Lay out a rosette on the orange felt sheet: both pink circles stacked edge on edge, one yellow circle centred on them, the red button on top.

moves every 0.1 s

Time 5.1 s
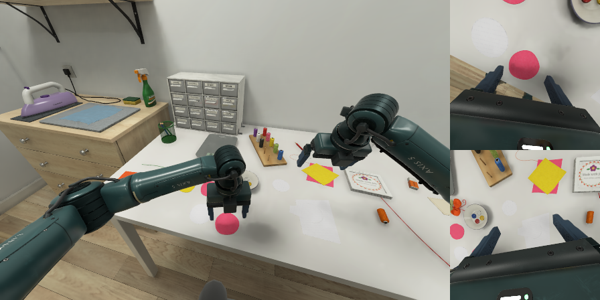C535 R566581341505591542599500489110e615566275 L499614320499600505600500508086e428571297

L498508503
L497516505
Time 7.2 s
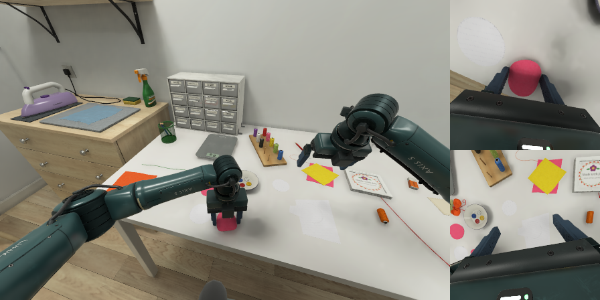C535 R566581341505591542599500489110e615566275 L497624322500600500600500508065e427575295

L488474506
L479471509500499500500
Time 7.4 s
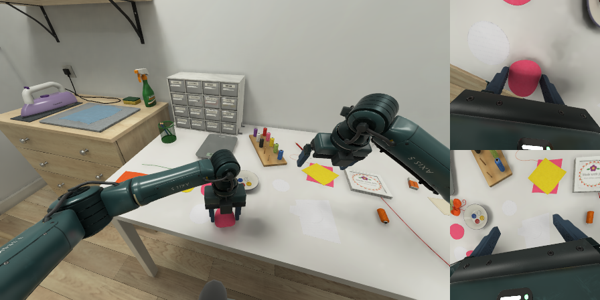C535 R566581341505591542599500489110e614566275 L495619323500600501600500509065e426573296

L466477515499498499500
L456486519
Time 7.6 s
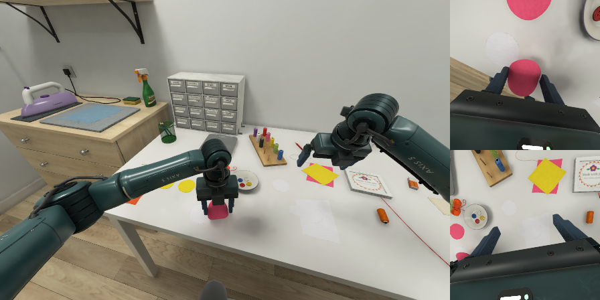C535 R566581341505591542599500489110e614566275 L489614326500600500599500510065e421570296

L451494521500498500500
L450498521
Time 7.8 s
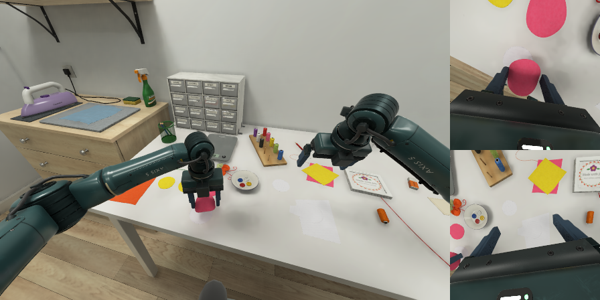C535 R566581341505591542599500489110e615566274 L481612329500600500599500511065e413568294

L450500522500498500500
L450500523500498500500
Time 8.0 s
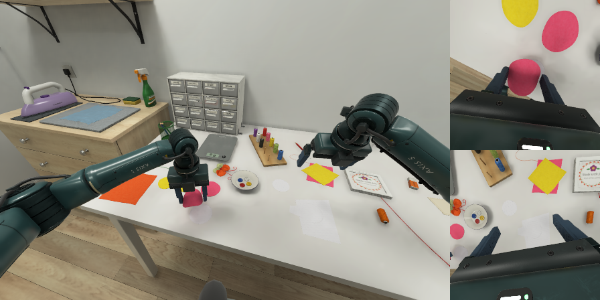C535 R566581341505591542599500489110e615566274 L468612335500600500599500513065e407567292

L450501522500497501500
L450500522
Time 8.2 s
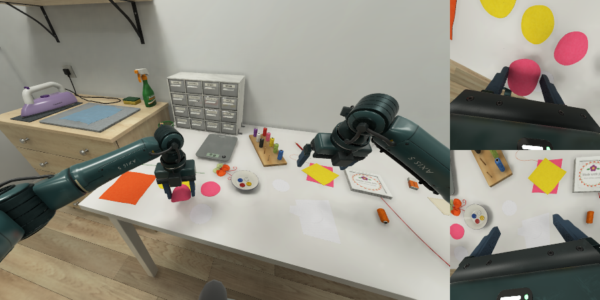C535 R566581341505591542599500489110e615566274 L458612339500600500599500514065e402566289

L449500522500498500500
L450500522500498500500
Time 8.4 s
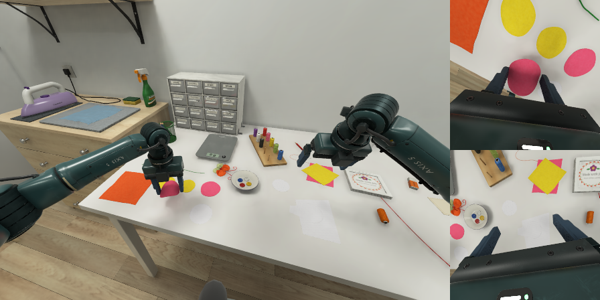C535 R566581341505591542599500489110e615566274 L447612344500600500599500516065e398564287

L450501522501498500500
L450500522501498500500
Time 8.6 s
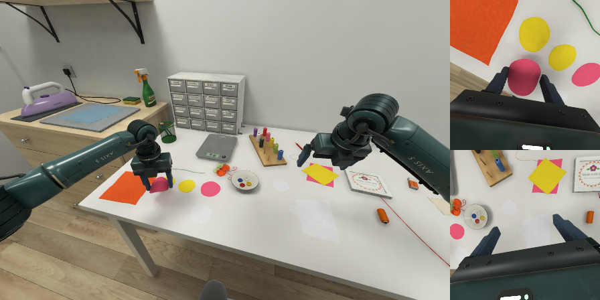C535 R566581341505591542599500489110e615566274 L439612347500600499599500517065e395563286

L451500521500498500500
L454500520500498500500
